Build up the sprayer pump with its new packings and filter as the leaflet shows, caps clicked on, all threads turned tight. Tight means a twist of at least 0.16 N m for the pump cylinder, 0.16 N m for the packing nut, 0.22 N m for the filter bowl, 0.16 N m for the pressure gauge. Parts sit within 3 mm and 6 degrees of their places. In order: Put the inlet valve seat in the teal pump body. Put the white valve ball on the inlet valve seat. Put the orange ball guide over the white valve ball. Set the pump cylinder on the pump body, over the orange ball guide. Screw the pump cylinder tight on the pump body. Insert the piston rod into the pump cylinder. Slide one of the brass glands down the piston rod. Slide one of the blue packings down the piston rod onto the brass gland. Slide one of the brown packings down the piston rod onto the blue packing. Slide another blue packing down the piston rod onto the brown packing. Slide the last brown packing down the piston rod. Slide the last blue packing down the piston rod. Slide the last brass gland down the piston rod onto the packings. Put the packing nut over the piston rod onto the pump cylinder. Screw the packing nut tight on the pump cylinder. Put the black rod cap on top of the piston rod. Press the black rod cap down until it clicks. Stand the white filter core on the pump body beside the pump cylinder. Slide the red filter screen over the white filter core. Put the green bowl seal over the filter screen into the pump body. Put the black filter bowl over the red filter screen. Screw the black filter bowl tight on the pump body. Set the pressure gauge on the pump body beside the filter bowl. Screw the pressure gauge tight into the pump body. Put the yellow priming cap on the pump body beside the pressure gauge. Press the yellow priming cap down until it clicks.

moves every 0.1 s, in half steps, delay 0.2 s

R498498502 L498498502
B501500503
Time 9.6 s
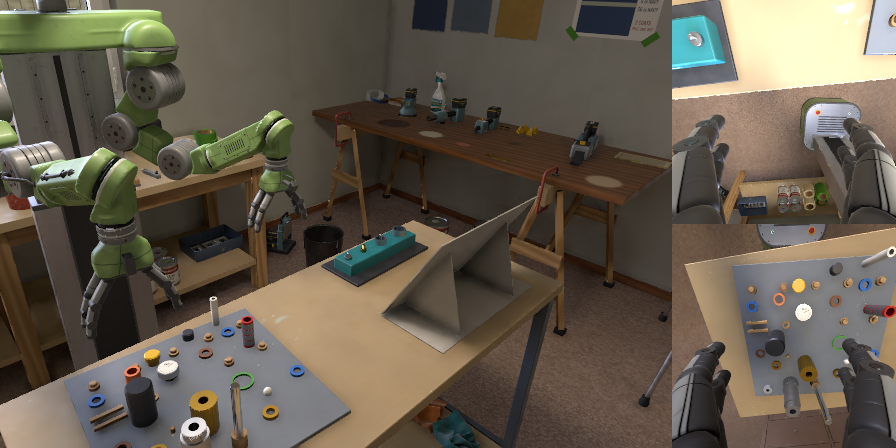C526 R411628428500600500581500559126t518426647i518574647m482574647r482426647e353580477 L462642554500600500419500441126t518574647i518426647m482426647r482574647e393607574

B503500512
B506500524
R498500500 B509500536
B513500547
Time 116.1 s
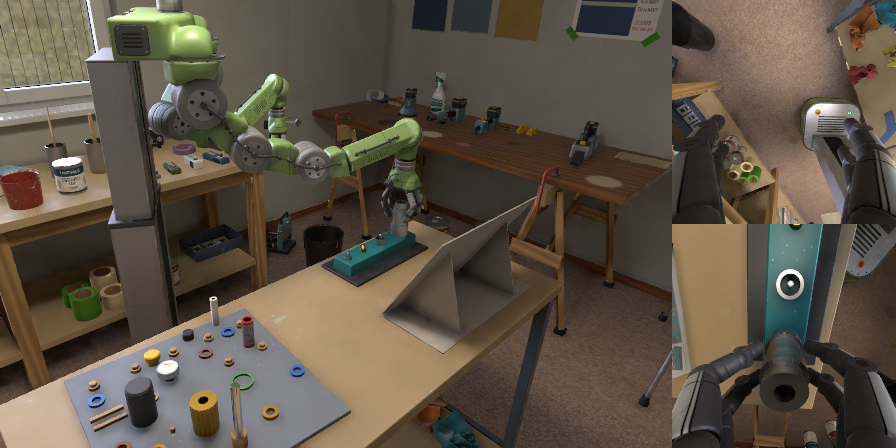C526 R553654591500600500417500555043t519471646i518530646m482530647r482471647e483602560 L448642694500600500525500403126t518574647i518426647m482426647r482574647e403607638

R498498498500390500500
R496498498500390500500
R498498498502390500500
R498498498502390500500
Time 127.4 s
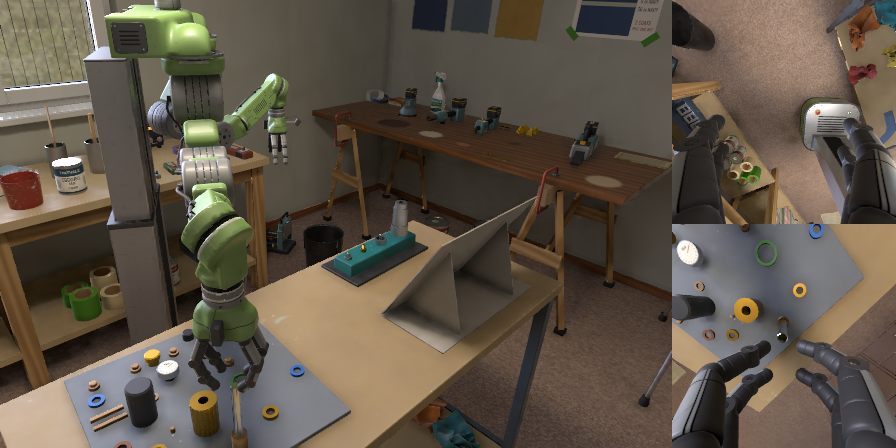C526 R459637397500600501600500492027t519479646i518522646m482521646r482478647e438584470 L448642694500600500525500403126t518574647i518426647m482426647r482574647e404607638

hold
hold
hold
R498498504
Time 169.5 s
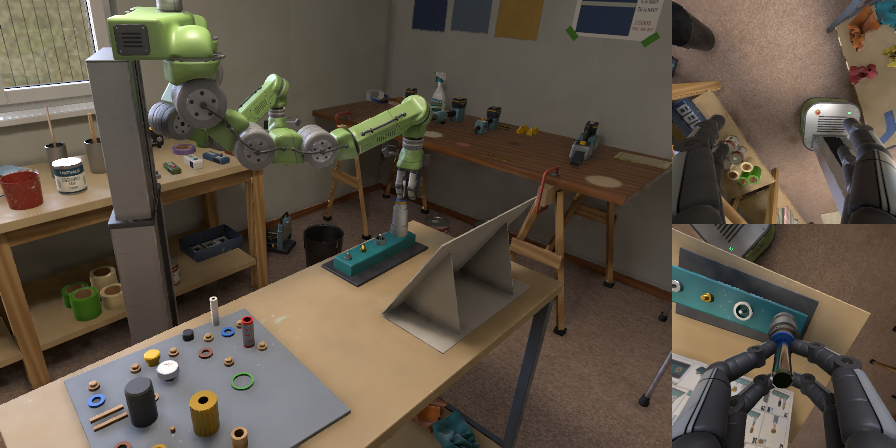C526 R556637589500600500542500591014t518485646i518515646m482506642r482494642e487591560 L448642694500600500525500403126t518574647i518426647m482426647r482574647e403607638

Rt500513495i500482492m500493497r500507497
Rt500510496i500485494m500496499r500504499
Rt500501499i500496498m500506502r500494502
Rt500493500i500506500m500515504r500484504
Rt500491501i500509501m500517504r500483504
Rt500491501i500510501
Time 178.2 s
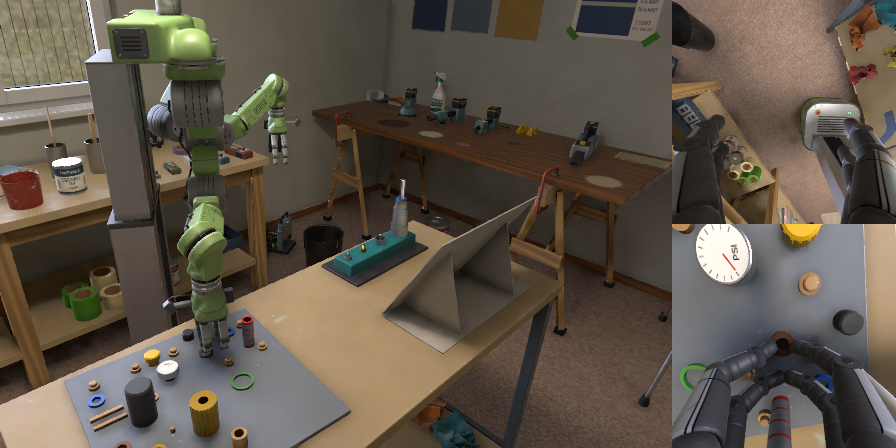C526 R435676463500600500458500591014t518485646i518515646m482506643r482494643e419618538 L448642694500600500525500403126t518574647i518426647m482426647r482574647e403607638

R542422481e507482462
R577428472e517488441
R603438467e526488428
R617446472e536482429
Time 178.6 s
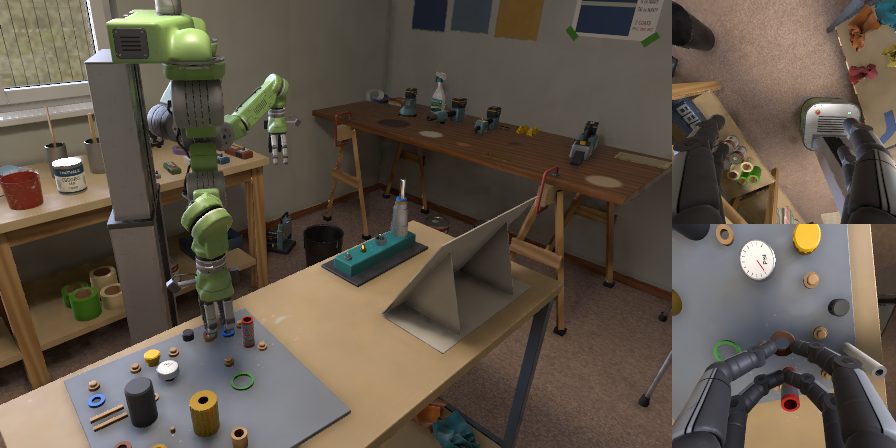C526 R441661460500600500458501591014t519485646i518515646m482506643r482494643e420614534 L448642694500600500525500403126t518574647i518426647m482426647r482574647e403607638

R622452482e543478437
R625456495500502500500e551478446
R624458507
R625462517
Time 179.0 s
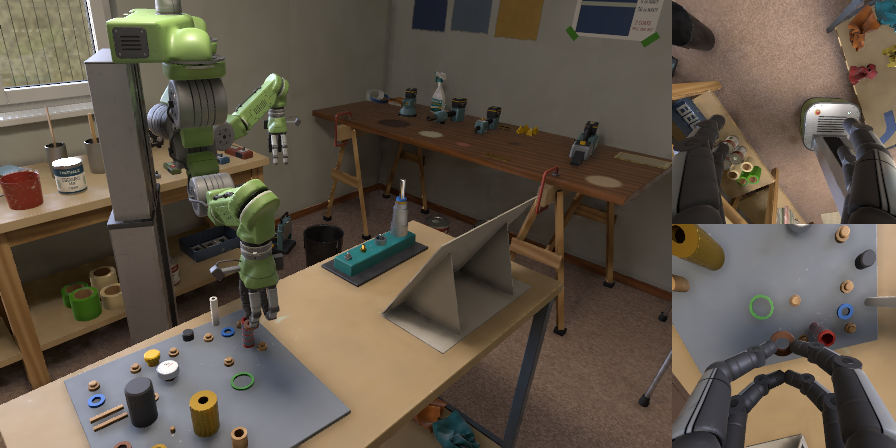C526 R466650456499600500458500591014t519485646i518515646m482506643r482494643e427610520 L448642694500600500525500403126t518574647i518426647m482426647r482574647e403607638

R622464526
R621466538
R616468548
R614468556e560470497
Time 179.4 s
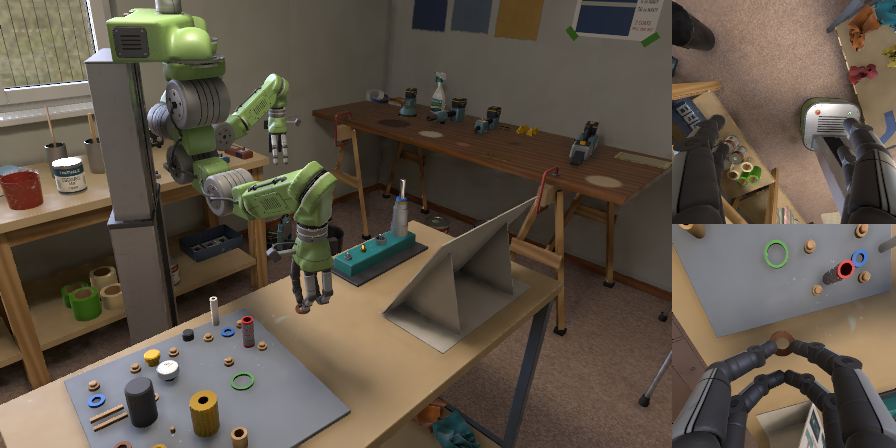C526 R492642460499600500458499591014t519485646i518515646m482506643r482494643e440605512 L448642694500600500525500403126t518574647i518426647m482426647r482574647e403607638

R609470563
R604470573500502498500
R598472581
R593472586
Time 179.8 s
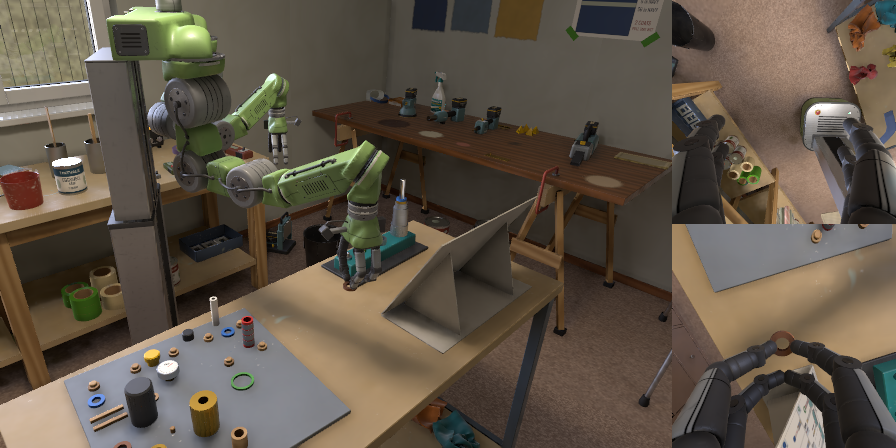C526 R516635472499600500459499591014t519485646i518515646m482506643r482494643e453599511 L448642694500600500525500403126t518574647i518426647m482426647r482574647e403607638

R586476594
R582476599
R573476605
R569474610
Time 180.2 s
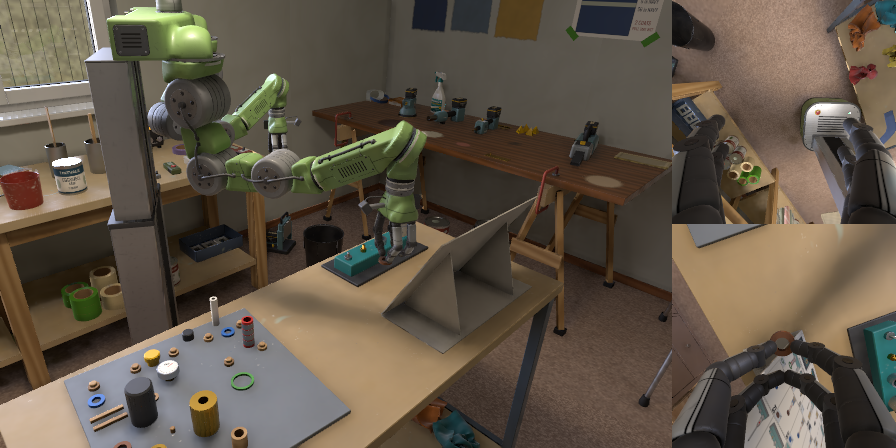C526 R534630488499600500459500591014t519485646i518515646m482506643r482494643e467594515 L448642694500600500525500403126t518574647i518426647m482426647r482574647e403607638

R561476614500502498500
R554478617
R548478619
R542478622
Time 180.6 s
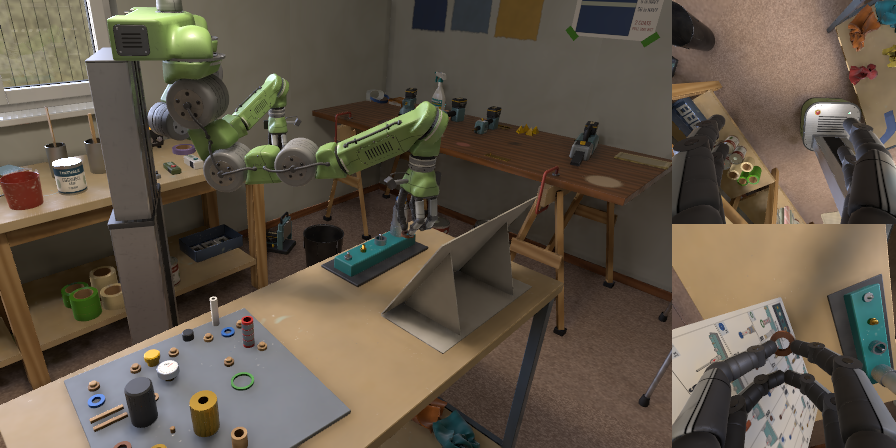C526 R550625514499600499460500592014t519485646i518515646m482506643r482494643e478590523 L448642694500600500525500403126t518574647i518426647m482426647r482574647e403607638

R533478625
R527478627
R519478628
R513480628
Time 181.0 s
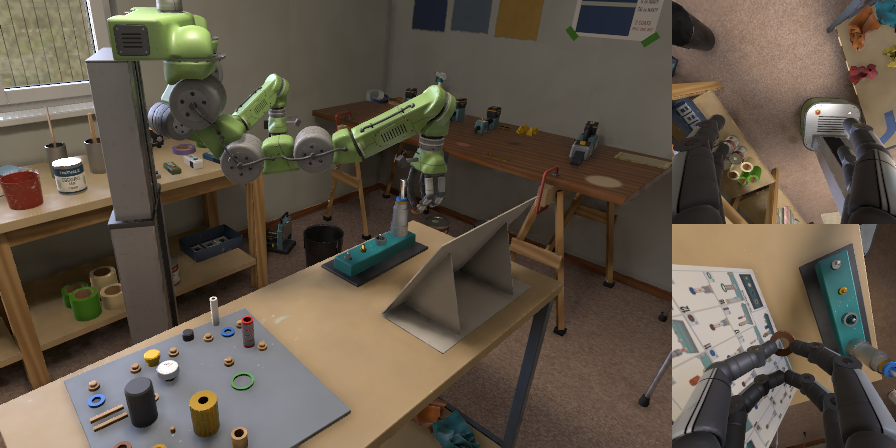C526 R559621541499600499460500592014t519485646i518515646m482506643r482494643e487586535 L448642694500600500525500403126t518574647i518426647m482426647r482574647e403607638

R507480629502502498500
R501480631
R495482624
R490482616
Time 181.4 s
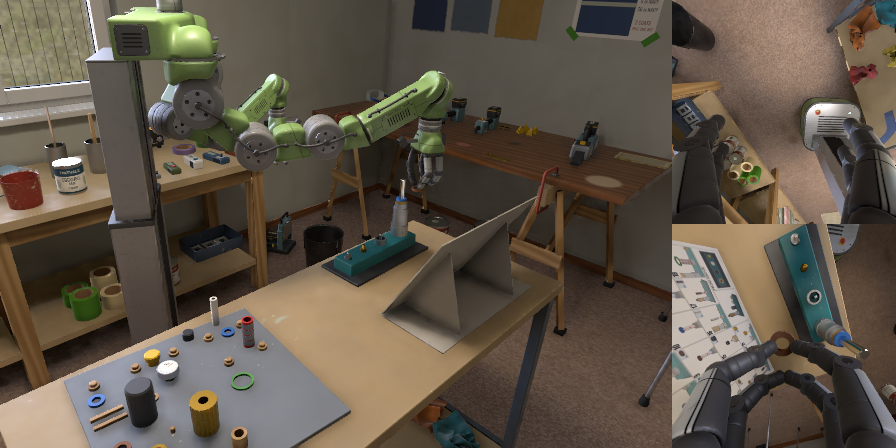C526 R562617565499600499461500592014t519485646i518515646m482506643r482494643e492582549 L448642694500600500525500403126t518574647i518426647m482426647r482574647e403607638

R488484595
R488488569
R491494537
R493496511
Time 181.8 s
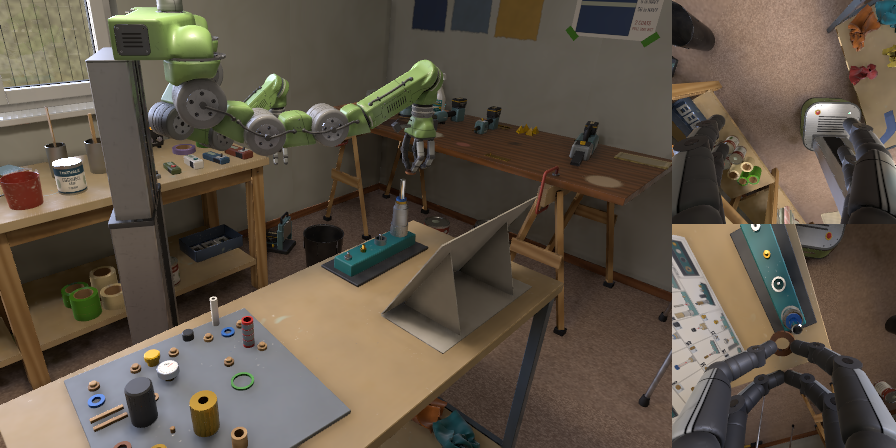C526 R561614591499600499461500592014t519485646i518515646m482506643r482494643e494578562 L448642694500600500525500403126t518574647i518426647m482426647r482574647e403607638

R496498498
hold
hold
R489506493
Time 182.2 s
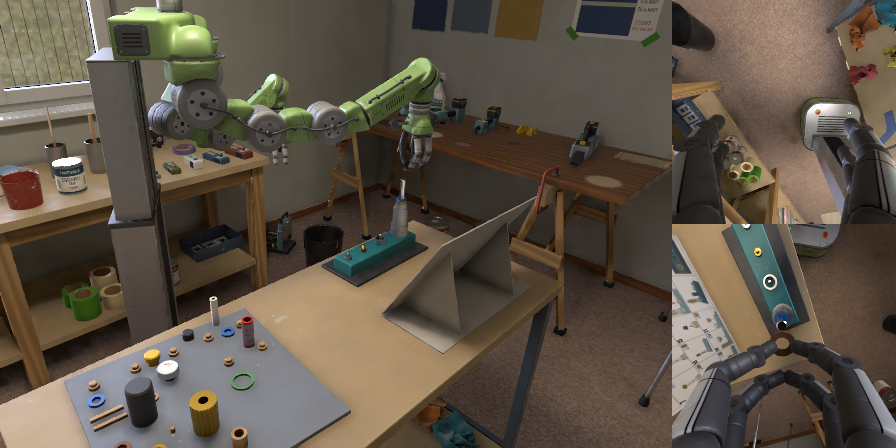C526 R560613595500600500461500592014t519485646i518515646m482506643r482494643e493577565 L448642694500600500525500403126t518574647i518426647m482426647r482574647e403607638

R481514490
R479520488500500498500
R485522491
R491522493
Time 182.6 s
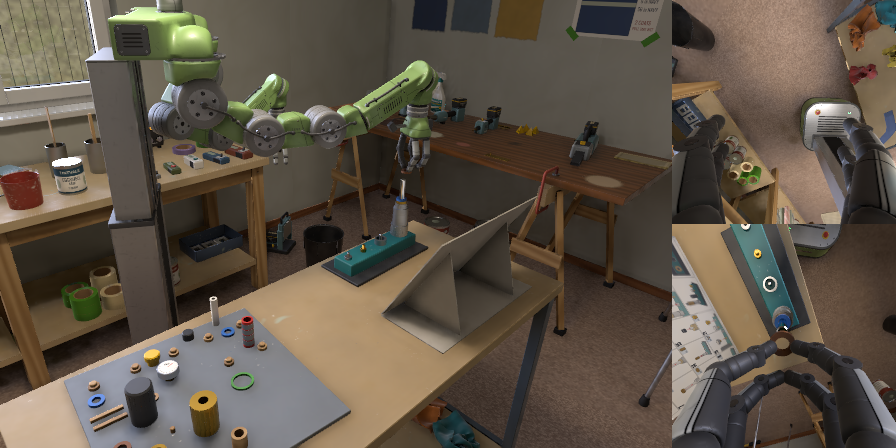C526 R558615594500600500461500592014t519485646i518515646m482506643r482494643e492579564 L448642694500600500525500403126t518574647i518426647m482426647r482574647e403607638

R494520496
R496520498
R498524498
R498534498
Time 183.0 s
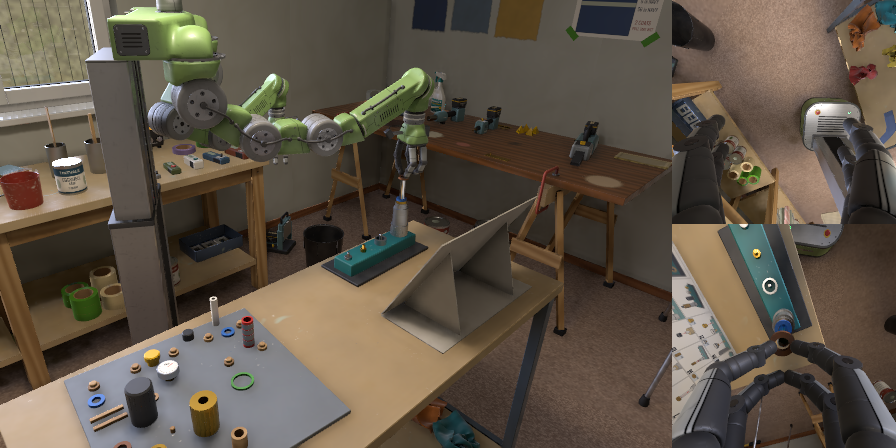C526 R557620593501600500461500592014t519485646i518515646m482506643r482494643e490585564 L448642694500600500525500403126t518574647i518426647m482426647r482574647e403607638

R496544496
R496548498
R496546498
R498538498
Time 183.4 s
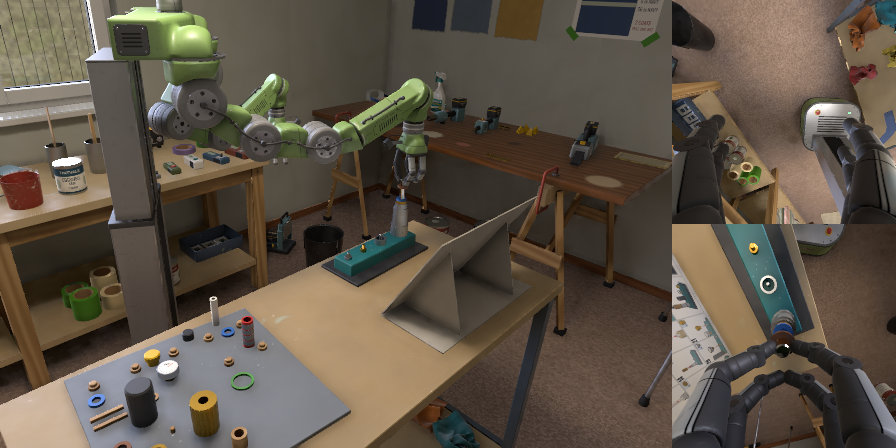C526 R557628593500600500461500592014t519485646i518515646m482506643r482494643e490590563 L448642694500600500525500403126t518574647i518426647m482426647r482574647e403607638

R498528496
R498514496
hold
hold
